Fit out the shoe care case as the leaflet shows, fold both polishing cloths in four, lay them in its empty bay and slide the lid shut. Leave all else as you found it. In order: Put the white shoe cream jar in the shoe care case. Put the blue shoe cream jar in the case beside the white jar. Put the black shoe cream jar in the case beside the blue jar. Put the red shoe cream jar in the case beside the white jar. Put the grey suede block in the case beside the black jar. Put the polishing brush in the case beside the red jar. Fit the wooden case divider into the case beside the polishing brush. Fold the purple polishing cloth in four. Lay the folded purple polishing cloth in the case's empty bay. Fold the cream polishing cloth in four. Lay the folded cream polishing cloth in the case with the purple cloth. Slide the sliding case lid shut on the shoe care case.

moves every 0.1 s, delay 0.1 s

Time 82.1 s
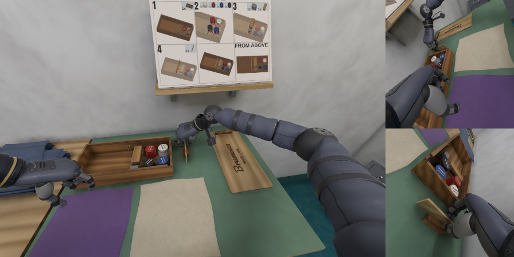C538 R489624375495594534401498490007t515535625i523556625m506557626r490540566l478539560e580574319 L420600300500600500425500434032t515485624i515422625m506456574r491459566l479461559e359567219 E489537

Rt500502500i500497500m500497500
Rt501509496i499495497m500496497r500500499l501500499
Rt502518492i498492496m499493495r500500497l501500497
Rt503524490i497490495m499491494
Rt503522491r500500497l501500497
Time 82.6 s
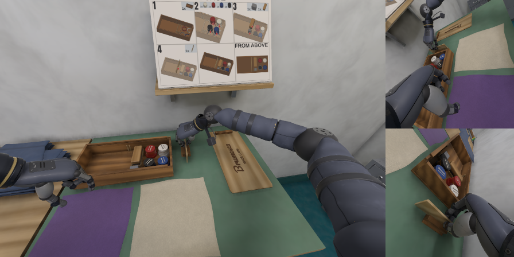C538 R489624375495594534401498490000t515538624i524553625m507554625r490540565l479539558e580574319 L420600300500600500425500434032t515485624i515422625m506456574r491459566l479461559e359567219 E489537

Ri497489496m499490495r500500497l501500498
Rl501500498
Rr500500497l500500498
hold
R500498500t503521491i499489495r500501497l500500498
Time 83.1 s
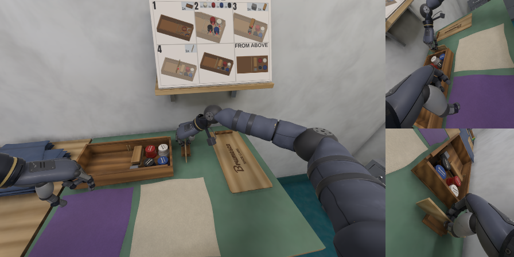C538 R489624375495594534401498490000t515539624i522553626m506553625r490540560l479539554e580574319 L420600300500600500425500434032t515485624i515422625m506456574r491459566l479461559e359567219 E489537

R498487497
R496473492500499500500
R491463480r500501498l500501499
R484460469500499500500
R473464466500498500500
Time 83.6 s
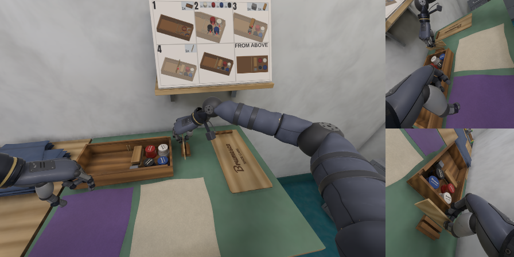C538 R486612369494594534401498489000t515539624i524553625m506554625r490541557l479540552e581569319 L420600300500600500425500434032t515485624i515422625m506456574r491459566l479461559e359567219 E489537

R463470470r499501499l500501499e480481508
R453481478499498501500e467485510
R446490486e458489510
R442497491500499501500
R441499492500498501500
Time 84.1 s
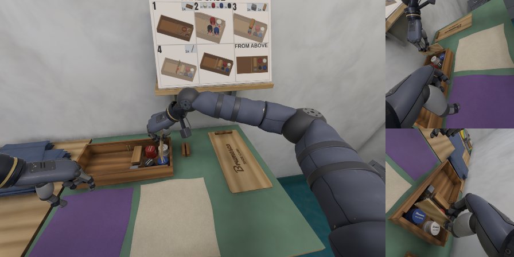C538 R463601357493594533401497486000t515539624i524553625m506554625r490542556l478541551e568561323 L420600300500600500425500434032t515485624i515422625m506456574r491459566l479461559e359566219 E489537

R442499492
R443499492
R445499493501499501500e446496495
R450501494501498501500
R466509496
